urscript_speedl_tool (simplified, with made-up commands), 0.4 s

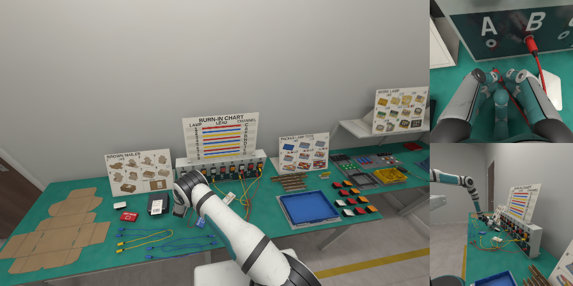R -188 995 631, 0 61 79, 59 64 -49, 19, tips 0 -16 146, 16 -5 147, 10 11 146, 12 -17 93, -13 -5 146. Base. Camera 1010, 0 64 77, 100 0 0

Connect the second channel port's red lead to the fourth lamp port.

speedl(in_tool([0.000, 0.001, 0.000, 0.00, 0.00, 0.00]), a=5)
rq_move(218)
set_thumb([0.000, 0.000, 0.000])
set_index([0.000, 0.000, 0.000])
set_middle([-0.001, 0.014, -0.001])
set_ring([0.000, 0.000, 0.000])
set_little([-0.018, 0.000, 0.004])
set_base([0.000, 0.000, 0.000])
